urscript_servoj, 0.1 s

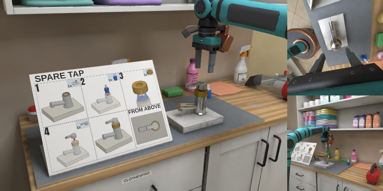R joints -11 3 80 0 97 98, 668 120 234, 0 0 -100, 100 6 0, 66. Base. Camera -144 729 486, 86 -37 -35, -40 -92 0
servoj([-0.1957, 0.0534, 1.3997, -0.0022, 1.6876, 1.7032])
rq_move(102)
set_base([0.000, 0.000, 0.0000])

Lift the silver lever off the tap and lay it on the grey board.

servoj([-0.1945, 0.0436, 1.4906, 0.0051, 1.5977, 1.6937])
